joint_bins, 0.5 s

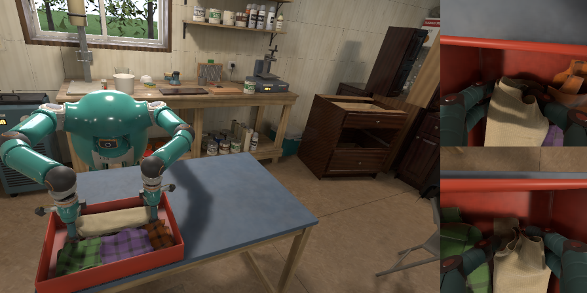R joints 120 43 -77 56 100 -99 -143, 627 -138 28, -16 -1 -99, -99 -4 16, 31, tips 0 -25 145, 12 23 147, -12 24 147. L joints 119 40 -73 56 -82 100 44, 621 108 27, -17 -1 -99, 98 3 -17, 33, tips 0 27 145, 12 -23 147, -12 -23 146. Torso joints 324. Base. Camera 1323 4 689, -79 40 -46, 40 91 11

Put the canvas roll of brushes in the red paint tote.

129 124 128 118 129 125 123 88 128 125 128 128 131 128 128 131 128 129 123 128 116 130 133 121 107 128 132 128 128 125 128 128 124 128 128 128 128 128
